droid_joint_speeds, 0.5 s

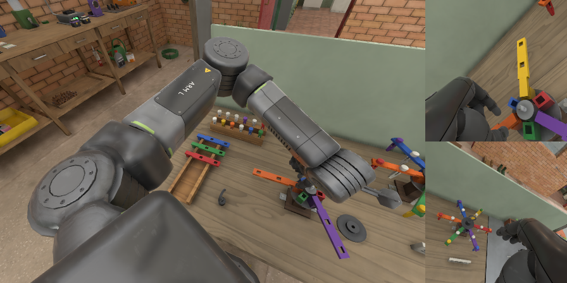R joints 118 53 -61 98 -94 112 -138, 416 -288 509, 0 0 -100, 100 0 0, 96, tips 15 -12 123, 21 106 124, 4 106 125, -13 107 122, -28 104 102. L joints 97 18 -106 117 59 -98 117, 407 52 133, -4 11 -99, -95 -32 0, 10, tips 15 -28 124, 15 -62 126, 7 -45 64, -10 -42 56, -22 -41 51. Torso joints 319. Base. Head 45 48. Camera 59 53 588, 45 47 -75, 71 -71 -2

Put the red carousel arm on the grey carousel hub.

[0.00, 0.00, 0.00, -0.01, 0.00, 0.00, -0.01, 0.00, 0.000, 0.000, 0.000, 0.000, 0.000, 0.000, 0.000, 0.000, 0.000, 0.000, 0.000, 0.000, 0.000, 0.000, 0.000, 0.22, 1.11, -0.21, 0.56, -0.18, 1.13, -1.58, 0.85, 0.000, -0.002, 0.000, 0.000, 0.000, 0.000, 0.000, 0.004, 0.014, 0.000, 0.001, 0.015, 0.001, 0.002, 0.010, -0.002, 0.000, 0.000, 0.000, 0.00, 0.00]
